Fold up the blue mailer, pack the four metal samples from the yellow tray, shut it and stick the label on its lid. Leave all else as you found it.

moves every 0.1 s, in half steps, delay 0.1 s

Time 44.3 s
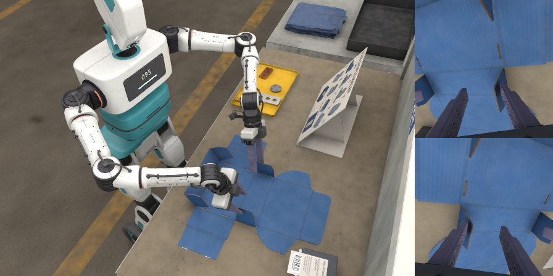C547 R512778428535592518532470590060e414709416 L533781471510593464545528585060e526708569

R502466500494492510500 L545522506534494496500e486486425
R502474508499486506500 L545522508534494496500e482486424
R501482512503484503500 L539516507528494497500
R501488514505484503500 L532512507522494497500
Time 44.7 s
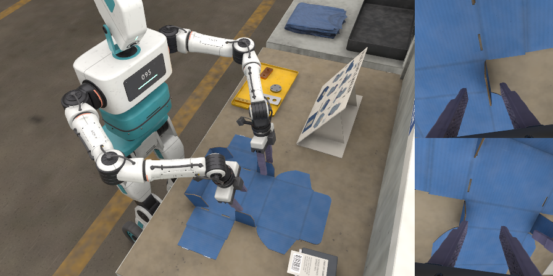C547 R512772430529594519525474593060e418706418 L542785472513598488542506591060e522706554

R502492508502490501500 L519506502514496497500
L506504501
hold
hold
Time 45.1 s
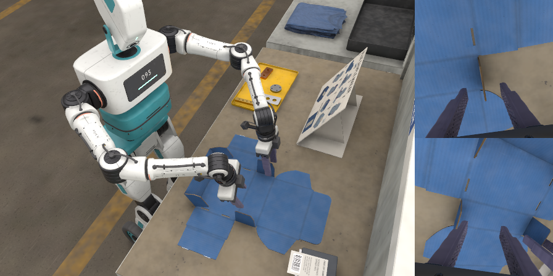C547 R513771431527594521521473594060e419706419 L544786472514599494540500591060e520706549

R493506520497478495500 L500500500500500500460
R484512543493452487500 L500500500500500500460
R477514557492434483500e479514489 L500500500500500500460
R475514566493426481500e486510491 L500500500
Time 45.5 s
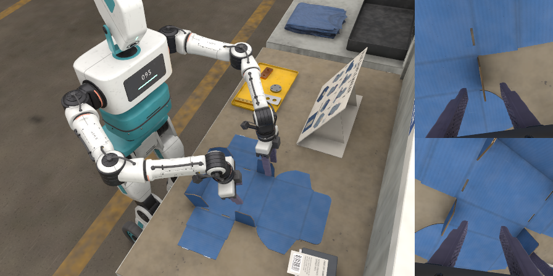C547 R510773438527593525489477597060e416708417 L544786473514599494540500591060e520706549

R474516570493422479500
R473516568491422480500 L500500500500500500460
R473514568491420480500 L500498500500500500478
R473518568491422481500
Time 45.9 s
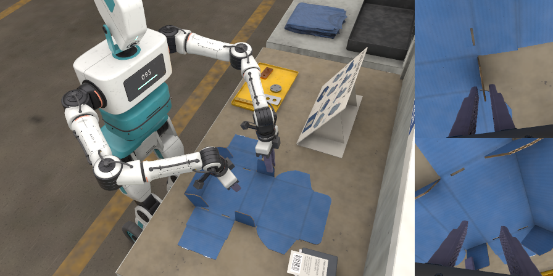C547 R503777456522591536427491568060e414712417 L544786473514599494540499591020e520706549

R479526565492432483500
R485536559495446487500e515518513
R497554548496470493500e514524515
R507566537499490496500e521530520
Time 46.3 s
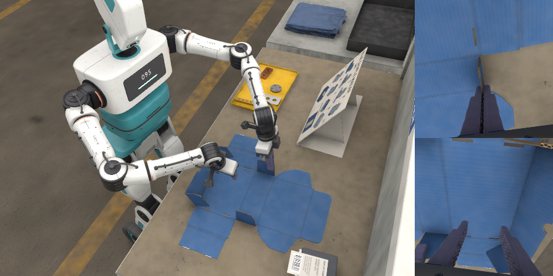C547 R501785467517591538409500541060e417717419 L544786473514599494540500591001e520706549

R510566526
R511556518500500500500
R504542509
R500528502
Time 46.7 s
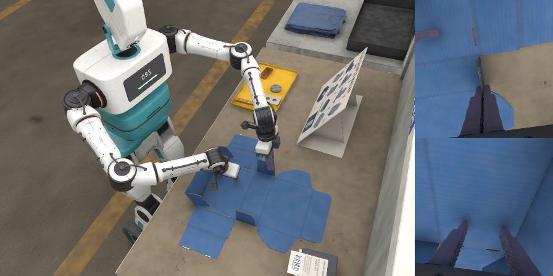C547 R503796471517591539408500540060e420723423 L544786473515599494540499591001e520706549

hold
R498524499 L500502498
hold
hold
L497498497497500497505
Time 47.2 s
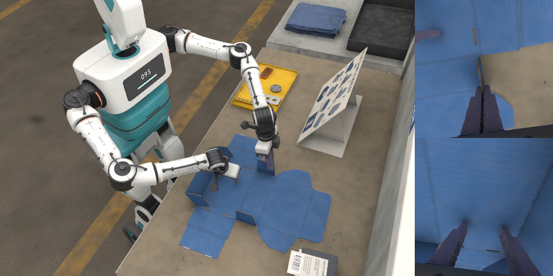C547 R503796471517590539408500540060e420723423 L544786473515599494540499592001e520706549

L493496496493500489500
L489492498491500481500
L487488499488500474500
L484488502485502471500
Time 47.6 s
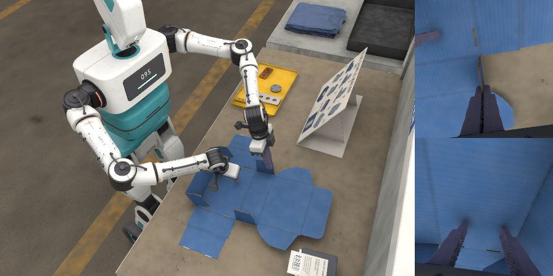C547 R503796471517590539408500540060e420723423 L542784473530595489540498592001e522704554

L481486505482502467500
L477486506480502462500
L473488507480502460500e503494505
L467490508485502471500
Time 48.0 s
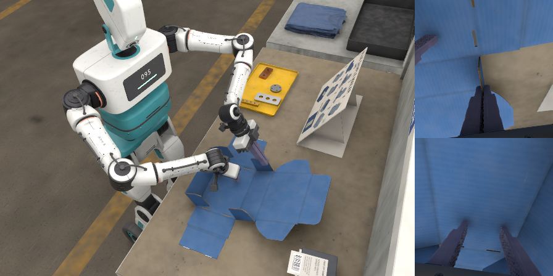C547 R503796471517590539408500540060e420723423 L537780476559576475540499592001e524702558

L460494512492502485500
L448500517502502508500
L439508519511502528505
L439516519519502543500
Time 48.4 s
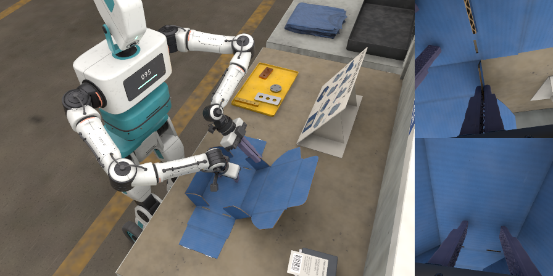C547 R503796471517590539408500540060e420723423 L530780479558577476539499592002e524702558

L439524519521502553500
L443530518521502553500e504498509
L448532515518504549500
L459530510516504541500
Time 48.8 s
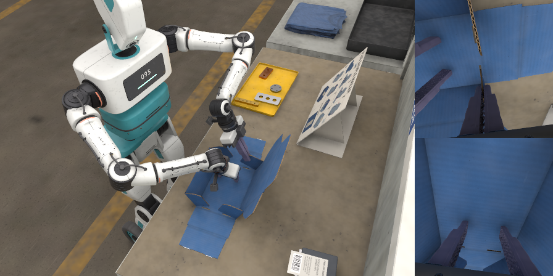C547 R502796471517590539408500540060e420723423 L521784483531594488539499592002e524702560

L468528506512504534500
L478522503
L485514499
hold
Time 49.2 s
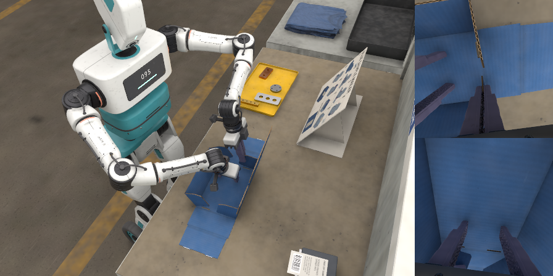C547 R502796471517590539408500540060e420723423 L518786484519598492539500592002e524703560

L489510498502504508500
hold
hold
R501524498498502500540 L489514498500504502500
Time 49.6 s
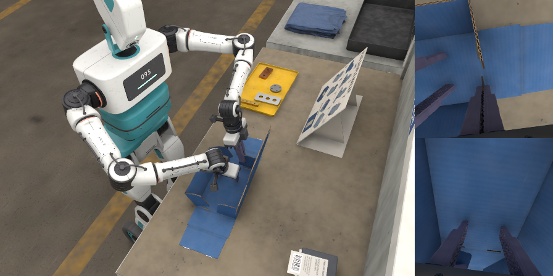C547 R502796471517590539408500540060e420723423 L518786484519598493539500592002e524704560

R501518496500502500540 L488520501500502498500
R501488487500502500540 L488528503499502496500
R500450473498500500540 L489530505499502496500
R497410462489500498540e491442478 L491530506499500496500
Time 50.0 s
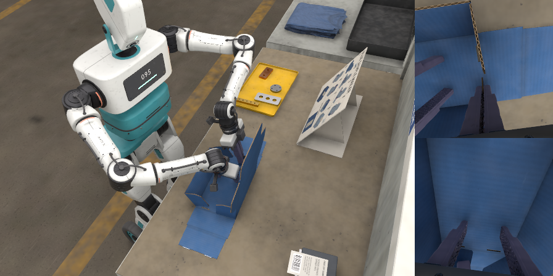C547 R502791468517591539408500540084e419721422 L516789484524596490539500592002e524705560

R484398452477500499540e488420474 L493526506500500498500
R467412438455502503527 L495522505
R450434428439506504500
R431460426447506500500
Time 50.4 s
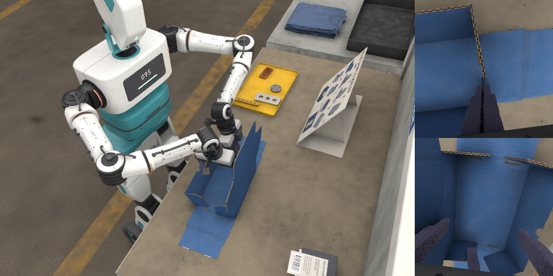C547 R494770454518598504409515540128e416702417 L516789485526596489538500592001e524705560

R413486430465504498500 L495522505502502501500
R409512438484502500500
R416530448496500499500
R443544460500498502500e440516480
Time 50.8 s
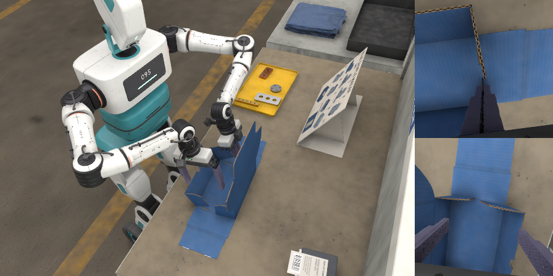C547 R475774441520598492410521539128e399700409 L516789485527596489538500592001e524705560

R475550471e476514493
R509534479501500506500
R527516483
R534504486501500506500
